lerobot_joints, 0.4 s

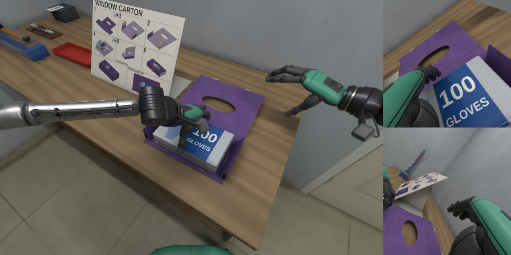R joints 3 63 -2 108 128 -34 -67, 518 -251 145, 46 49 -74, 50 55 67, 96, tips 15 -12 123, 21 106 124, 4 106 125, -12 106 122, -28 103 103. L joints 83 40 -95 115 47 -54 57, 453 -8 43, -5 -9 -99, -85 53 0, 96, tips 15 31 111, 21 -124 112, 4 -125 113, -13 -125 109, -29 -121 89. Torso joints 250. Base. Head 0 44. Camera 132 0 477, 63 0 -78, 0 -100 0
{"right_j1.pos": 3.4, "right_j2.pos": 63.4, "right_j3.pos": -1.7, "right_j4.pos": 107.8, "right_j5.pos": 127.7, "right_j6.pos": -33.7, "right_j7.pos": -67.5, "right_grip.pos": 100, "right_thumb_x.pos": 14.9, "right_thumb_y.pos": -12.2, "right_thumb_z.pos": 122.7, "right_index_x.pos": 21.0, "right_index_y.pos": 105.8, "right_index_z.pos": 124.1, "right_middle_x.pos": 3.6, "right_middle_y.pos": 106.4, "right_middle_z.pos": 125.4, "right_ring_x.pos": -12.3, "right_ring_y.pos": 106.3, "right_ring_z.pos": 121.6, "right_little_x.pos": -27.9, "right_little_y.pos": 103.2, "right_little_z.pos": 102.9, "left_j1.pos": 82.6, "left_j2.pos": 39.8, "left_j3.pos": -94.5, "left_j4.pos": 114.9, "left_j5.pos": 47.2, "left_j6.pos": -54.1, "left_j7.pos": 57.3, "left_grip.pos": 100, "left_thumb_x.pos": 15.0, "left_thumb_y.pos": 31.1, "left_thumb_z.pos": 111.2, "left_index_x.pos": 20.8, "left_index_y.pos": -124.5, "left_index_z.pos": 111.5, "left_middle_x.pos": 3.9, "left_middle_y.pos": -125.0, "left_middle_z.pos": 112.9, "left_ring_x.pos": -12.7, "left_ring_y.pos": -125.4, "left_ring_z.pos": 108.7, "left_little_x.pos": -29.4, "left_little_y.pos": -120.6, "left_little_z.pos": 88.6, "t1.pos": 250.0, "forward.pos": 0.0, "left.pos": 0.0, "turn_left.pos": 0.0, "pan.pos": 0.1, "tilt.pos": 44.1}

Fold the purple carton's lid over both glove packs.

{"right_j1.pos": 3.4, "right_j2.pos": 63.3, "right_j3.pos": -1.8, "right_j4.pos": 107.7, "right_j5.pos": 127.7, "right_j6.pos": -33.7, "right_j7.pos": -67.6, "right_grip.pos": 100, "right_thumb_x.pos": 14.9, "right_thumb_y.pos": -12.3, "right_thumb_z.pos": 122.6, "right_index_x.pos": 21.0, "right_index_y.pos": 105.7, "right_index_z.pos": 124.6, "right_middle_x.pos": 3.7, "right_middle_y.pos": 106.6, "right_middle_z.pos": 125.4, "right_ring_x.pos": -12.2, "right_ring_y.pos": 106.5, "right_ring_z.pos": 121.6, "right_little_x.pos": -27.9, "right_little_y.pos": 103.8, "right_little_z.pos": 102.4, "left_j1.pos": 86.8, "left_j2.pos": 40.3, "left_j3.pos": -93.8, "left_j4.pos": 116.7, "left_j5.pos": 51.9, "left_j6.pos": -56.1, "left_j7.pos": 56.8, "left_grip.pos": 100, "left_thumb_x.pos": 14.6, "left_thumb_y.pos": 31.7, "left_thumb_z.pos": 110.8, "left_index_x.pos": 20.9, "left_index_y.pos": -124.4, "left_index_z.pos": 111.6, "left_middle_x.pos": 3.8, "left_middle_y.pos": -125.2, "left_middle_z.pos": 113.2, "left_ring_x.pos": -12.6, "left_ring_y.pos": -125.2, "left_ring_z.pos": 108.5, "left_little_x.pos": -29.5, "left_little_y.pos": -120.6, "left_little_z.pos": 88.6, "t1.pos": 250.7, "forward.pos": -0.1, "left.pos": 0.2, "turn_left.pos": 0.0, "pan.pos": 0.1, "tilt.pos": 44.1}
